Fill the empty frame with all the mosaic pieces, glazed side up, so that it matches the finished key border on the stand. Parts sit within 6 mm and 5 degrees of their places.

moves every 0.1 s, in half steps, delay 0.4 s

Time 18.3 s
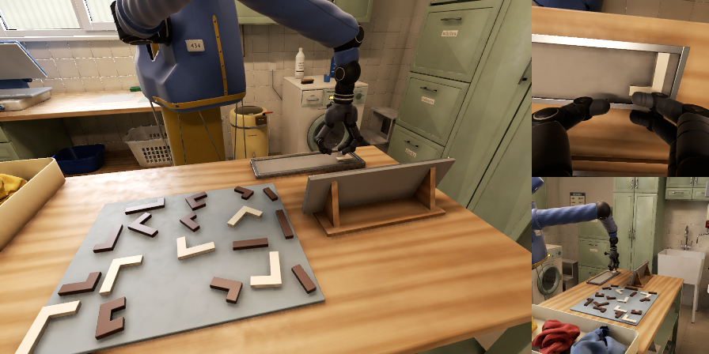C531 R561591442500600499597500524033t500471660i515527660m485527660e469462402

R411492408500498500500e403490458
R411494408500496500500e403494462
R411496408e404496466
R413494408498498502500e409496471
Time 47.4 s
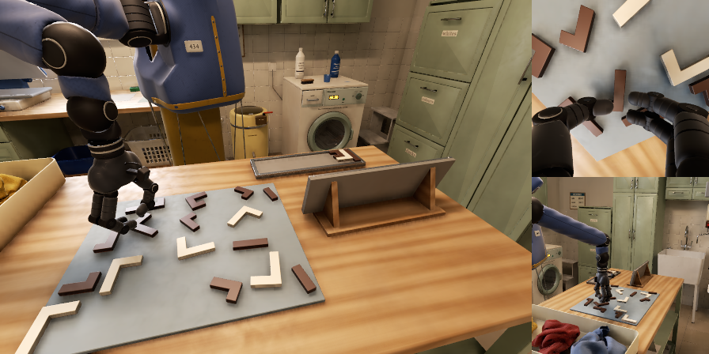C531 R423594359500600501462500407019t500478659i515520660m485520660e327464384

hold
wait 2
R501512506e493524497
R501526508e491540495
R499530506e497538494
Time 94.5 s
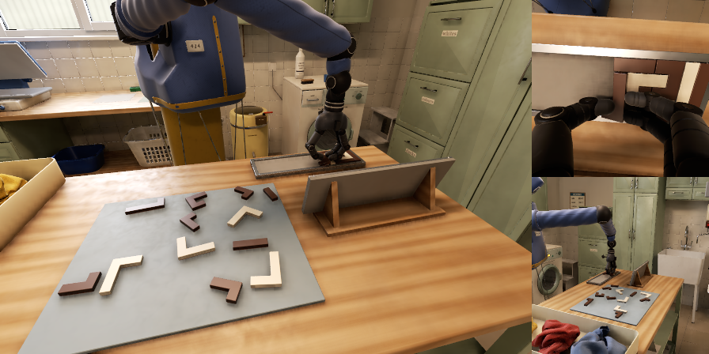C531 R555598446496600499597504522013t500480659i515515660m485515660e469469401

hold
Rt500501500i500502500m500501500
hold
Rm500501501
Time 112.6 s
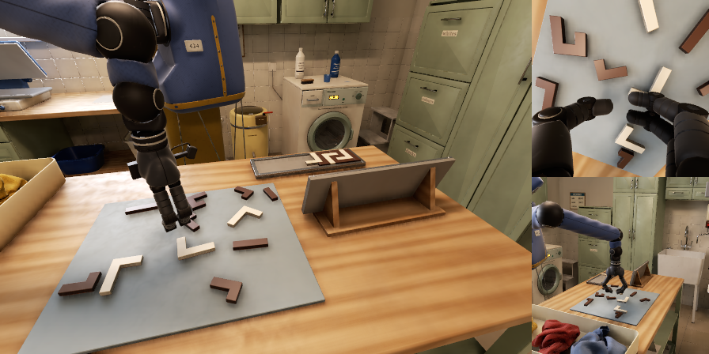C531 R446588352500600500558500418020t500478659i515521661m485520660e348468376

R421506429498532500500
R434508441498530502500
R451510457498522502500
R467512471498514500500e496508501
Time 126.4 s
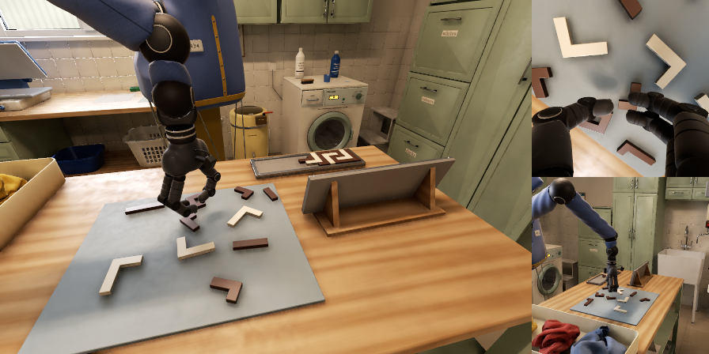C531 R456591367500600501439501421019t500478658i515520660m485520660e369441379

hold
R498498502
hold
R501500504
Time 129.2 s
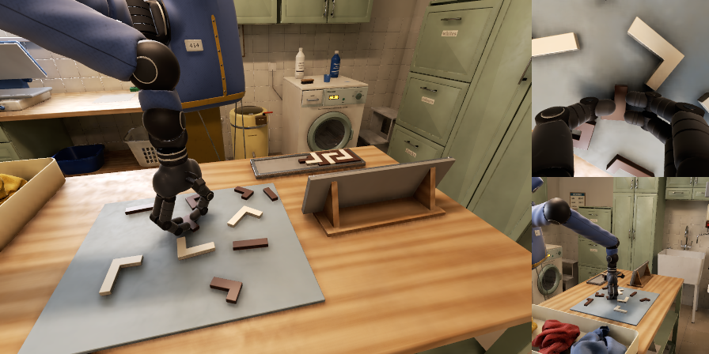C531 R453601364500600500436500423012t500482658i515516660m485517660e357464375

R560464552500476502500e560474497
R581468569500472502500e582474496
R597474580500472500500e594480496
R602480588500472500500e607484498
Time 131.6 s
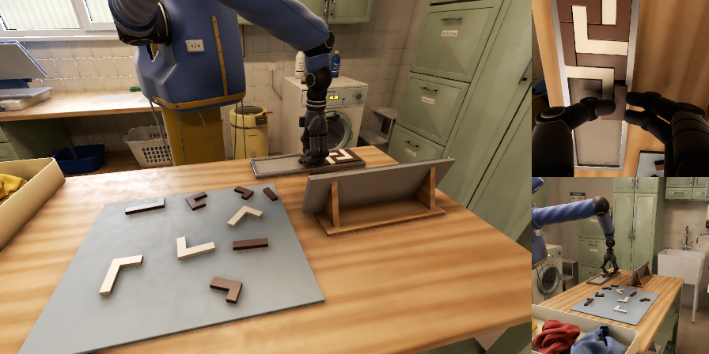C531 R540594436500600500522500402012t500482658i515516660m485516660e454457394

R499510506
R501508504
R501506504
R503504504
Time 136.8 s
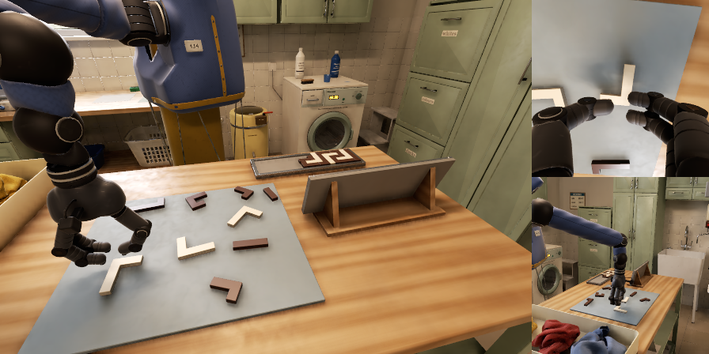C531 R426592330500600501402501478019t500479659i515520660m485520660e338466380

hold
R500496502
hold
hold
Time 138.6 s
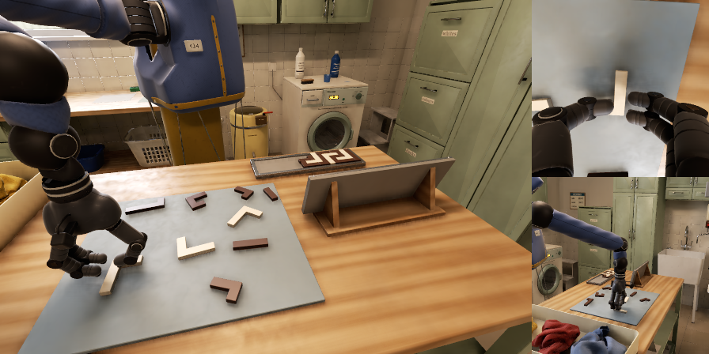C531 R425598328500600500402500480019t500479659i515520660m485520660e337469379

Rt500505500i500496500m500496500
Rt500506500i500495500m500495500
Ri500495500
Rt500499500i500499500m500499500
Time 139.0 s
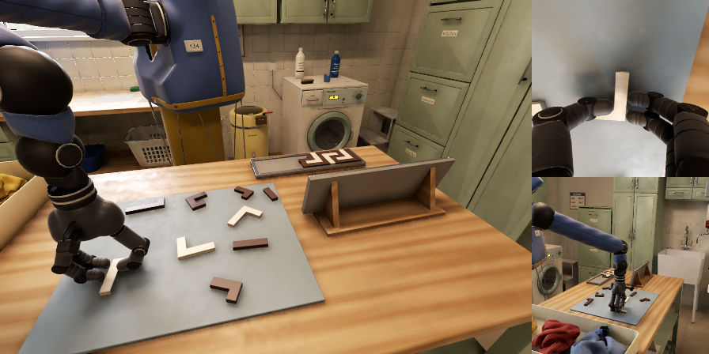C531 R425601328500600500402500480019t500479659i515520660m485520660e338470379

Rt500501499i500498499m500499499
Rt500502497i500498498m500498498
Rt500503498
Ri500497499m500498499
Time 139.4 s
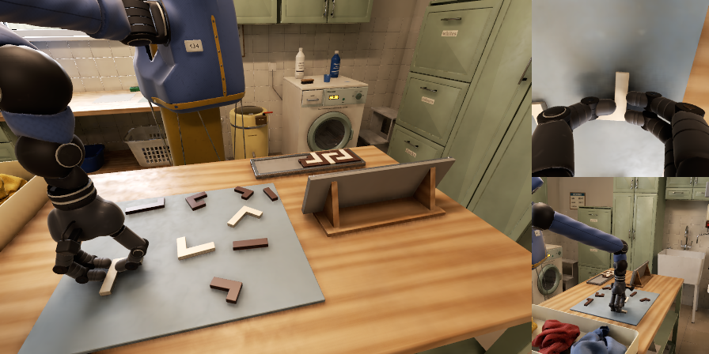C531 R425600328500600500402500480012t500482659i515517661m485517660e338470379

hold
Rt500504498
Ri500497499m500497499
hold
hold
R499498504
hold
Rt500505497
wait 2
R501492504e504494499
R501484506
R510472513
R520466523
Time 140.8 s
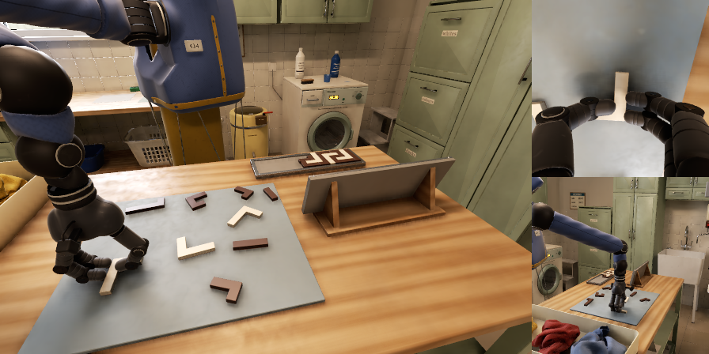C531 R425601328500600500402500480012t500482658i515516660m485517660e338470379

R537464541
R554466561
R571472580e537486490
R583476595e549482489
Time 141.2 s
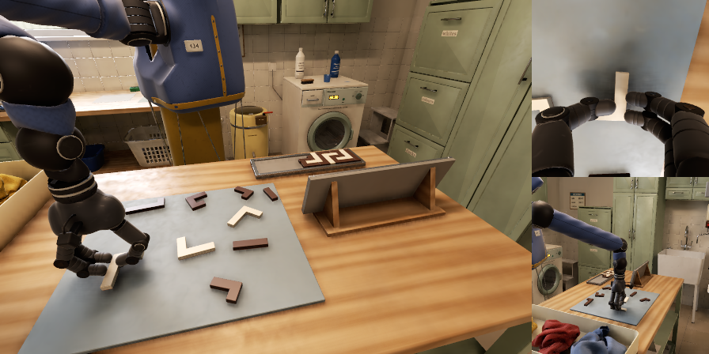C531 R426597330500600500402500480012t500482658i515517660m485517660e338468379

R588480600
R588484600
R588488600
R588490600e579492486
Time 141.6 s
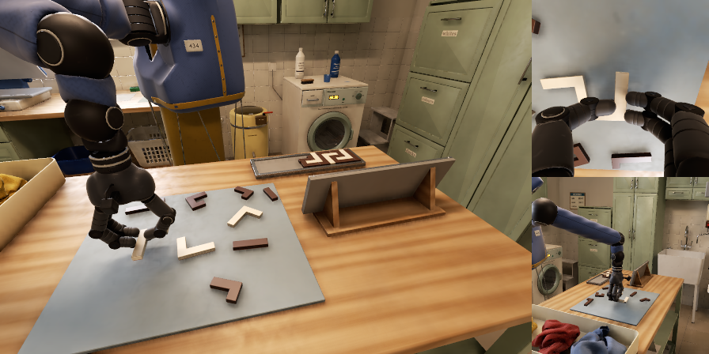C531 R438591344500600500402500480012t500482658i515517660m485517660e342465378

R590492602502498500500e585490487
R590490602e585494489
R588494600e592498492
R586496600
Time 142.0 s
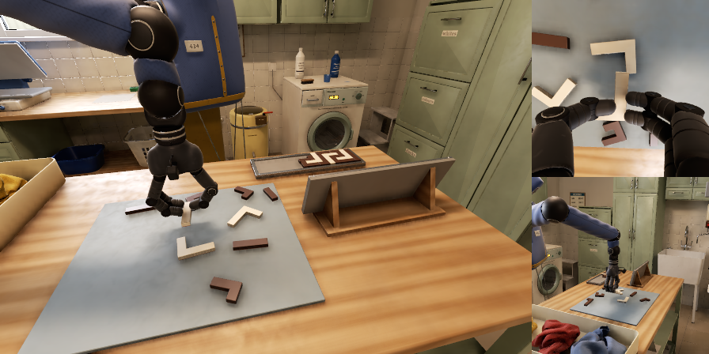C531 R457589365500600500402500480012t500482658i515517660m485517660e355462375

R588496600
R588496600
R588496600e608502508
R588500600e611500514
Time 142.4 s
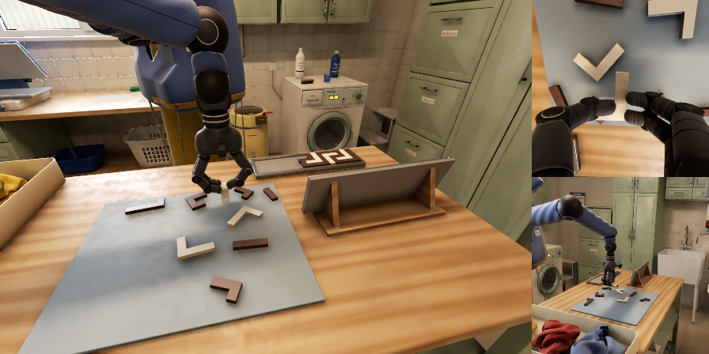C531 R476588386499600500402499480012t500482658i515517660m485517660e375460373

R588500602t500505498i500496498e612504517
R586502600500498500500e612510521
R586502600e613514527
R586506600e612518532
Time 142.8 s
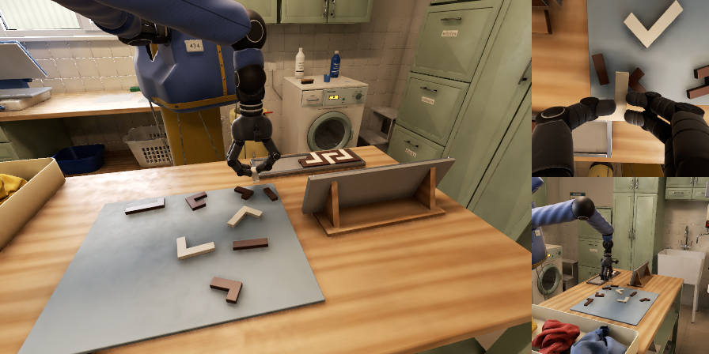C531 R495588408499600500402499480012t500482658i515517660m485517660e398460374

R578508587e598520532
R564510573e579518529
R547514556e556516522
R532514540
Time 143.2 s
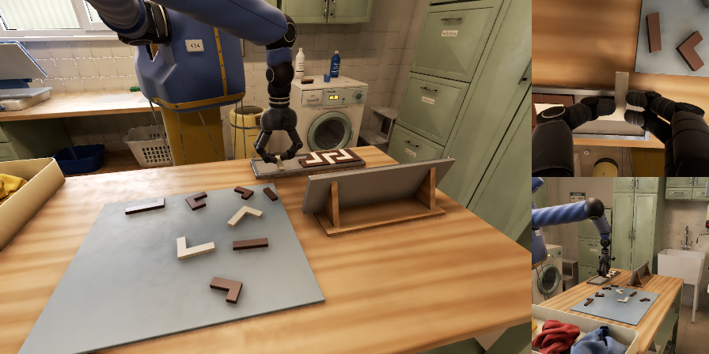C531 R514589429499600500402499479012t500482659i515517660m485517660e425460379

R517512522
R508510511
hold
hold
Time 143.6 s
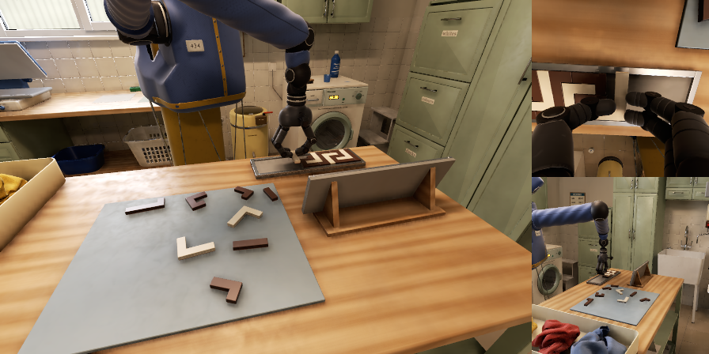C531 R526592443499600500402499479012t500482659i515517660m485517660e444463386

hold
hold
hold
hold
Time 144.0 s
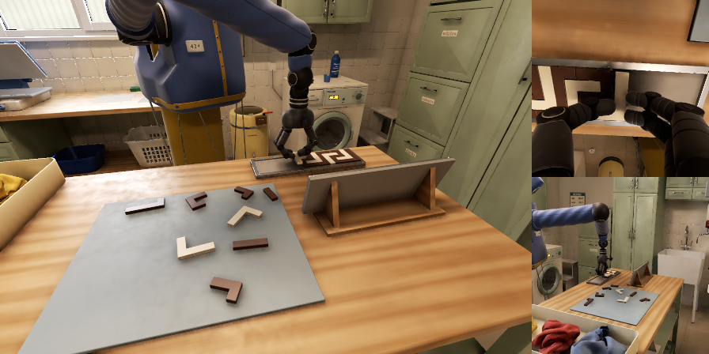C531 R528594445499600500402499479012t500482659i515517660m485517660e447465388

hold
R503506504500498500500
R503512506
R503512504
R500506502500500498500
R502504502
R504504501
R504504501
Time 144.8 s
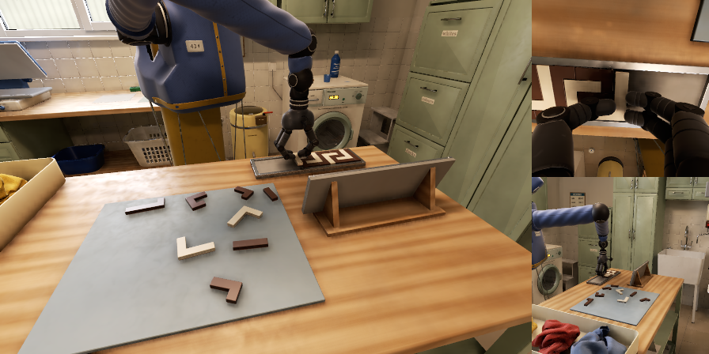C531 R528596445499600500402499478012t500482659i515517660m485517660e448466388

R503504504
R501502504
hold
hold
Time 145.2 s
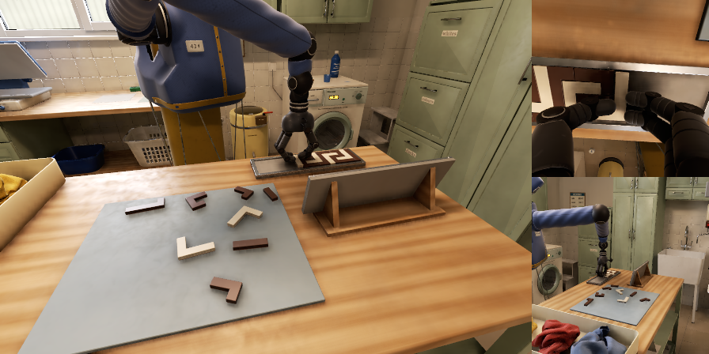C531 R529597445500600500402500478012t500482659i515517660m485517660e448468388

Rt500504498i500497498
R500498502t500501500i500499500m500499500
Rt500499500i500501500m500501500
Rt500498500i500503500m500503500
Rt500496500i500504500m500504500
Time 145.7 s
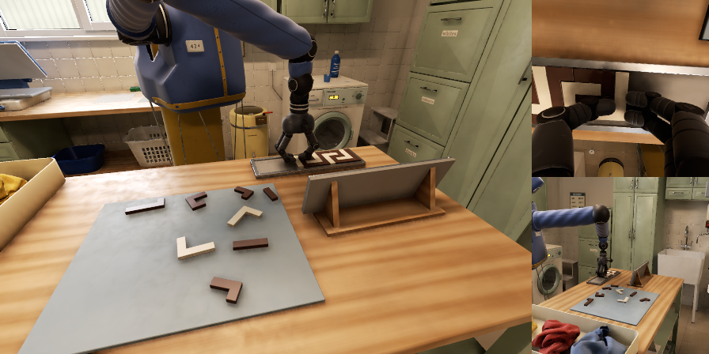C531 R529598445500600500402500478012t500482659i515517660m485517660e448469388

Ri500503500m500503500
hold
hold
hold
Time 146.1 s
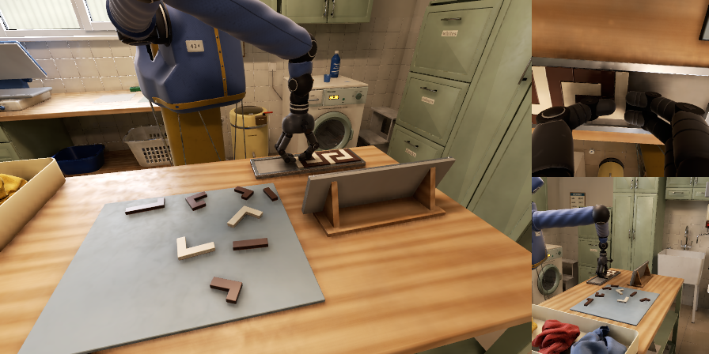C531 R529598445500600500402500478013t500481659i515517660m485517660e448469388

hold
R495484497
R486470488500502500500
R465464469500510500500
R442466452500522500500
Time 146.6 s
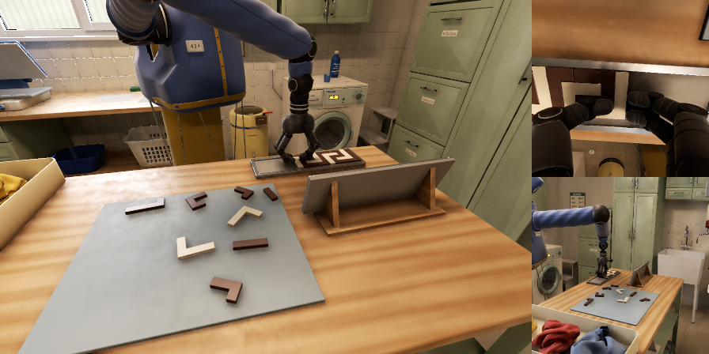C531 R529598445500600500402500478020t500478659i515520660m485520660e448469388

R418472438500534500500e399486461
R400478428500540502500e383488459
R392482427500542502500e371496461
R389488434500544502500e370504467
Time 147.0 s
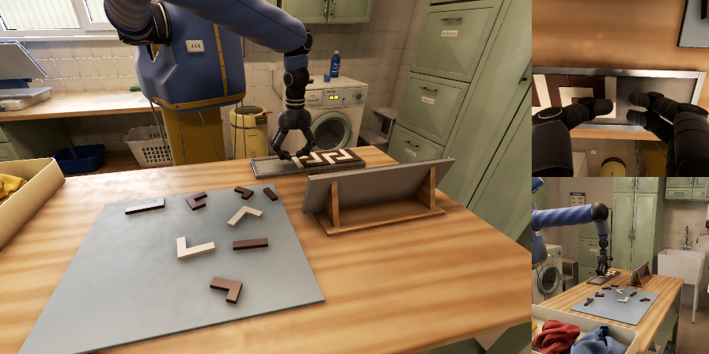C531 R524593440500600500401500483020t500478659i515520660m485520660e442466385

R387492436500544502500e367506474
R387492436498542502500e361506478
R386494438498544502500e360508487
R384496441500544502500e358510495
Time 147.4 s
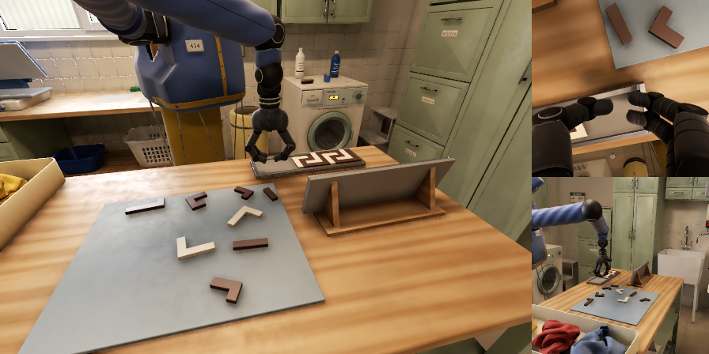C531 R502589425501600500401500513020t500478659i515520660m485520660e417463377

R384498441500544502500e355510502
R382500441498542500500e354518510
R382500443498542500500e359518519
R382500445500544502500e362518527
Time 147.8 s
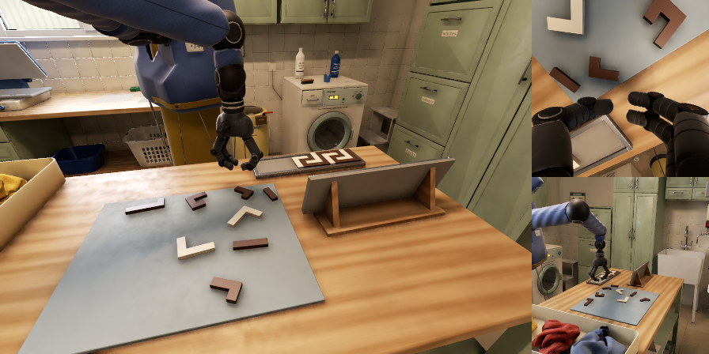C531 R477588411500600500410500544020t500478659i515520660m485520660e387464372

R382502445500544502500e361526533
R385506447498544502500e368528538
R396510453498544502500e389524539
R413512461498542502500
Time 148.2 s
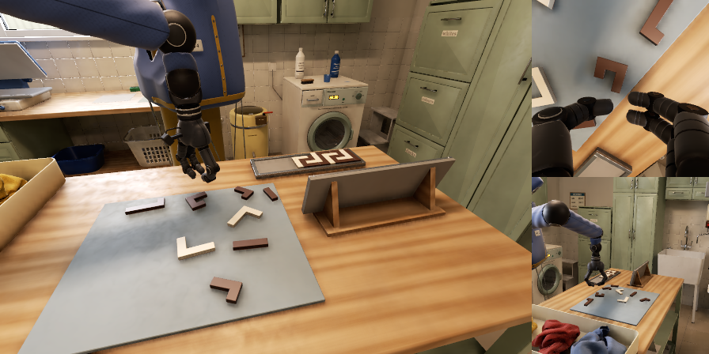C531 R452588397501600500429501571020t500478659i515520660m485520660e356467374

R439512471498532502500
R459514480500520502500
R478514489500510500500
R489512496
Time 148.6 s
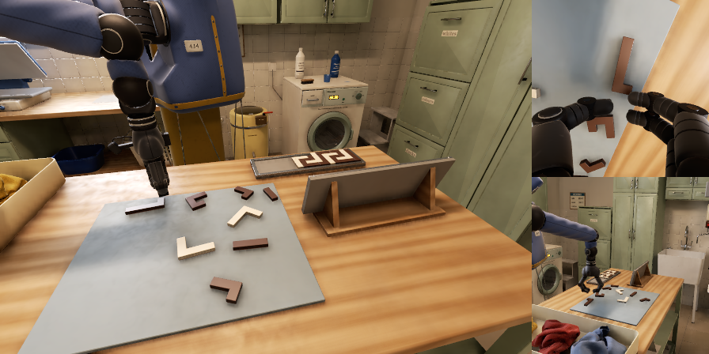C531 R428590386501600500456500590020t500478659i515520660m485520660e327472383

hold
hold
hold
hold
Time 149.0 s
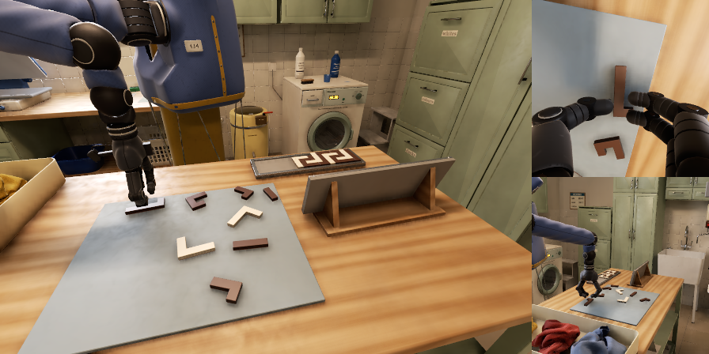C531 R420594382500600500469500595020t500478659i515520660m485520660e317476387

hold
R502496502
hold
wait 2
R500512502
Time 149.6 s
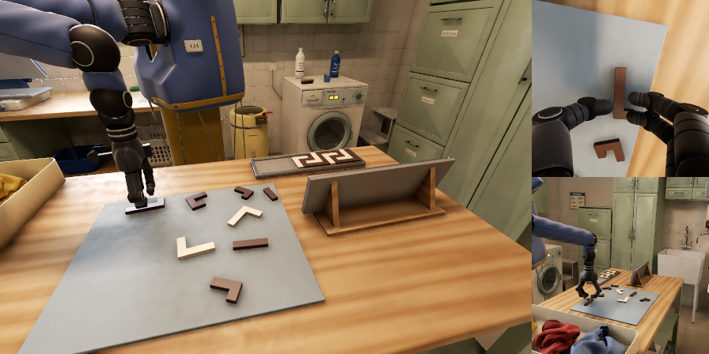C531 R420594382500600500469500595020t500478659i515520660m485520660e317476387

R500524502
R500526502
R500520502
R500512502498500500500
R500506502
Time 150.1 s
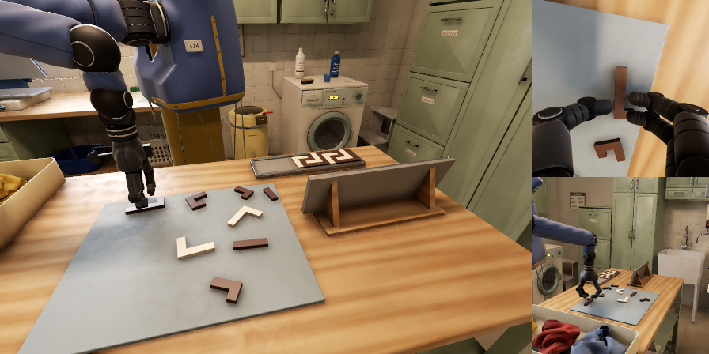C531 R420595381500600500469500595020t500478659i515520660m485520660e317476387

hold
hold
Rt500506500i500496500m500496500
Rt500507500i500495500m500495500
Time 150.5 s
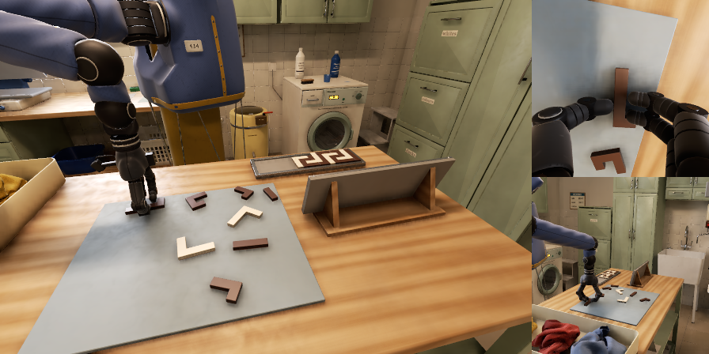C531 R420600381500600500469500595020t500478659i515520660m485520660e319478386

Ri500495500
Rt500500499i500499500m500499500
Rt500501497i500498498m500498498
Rt500503497i500497498
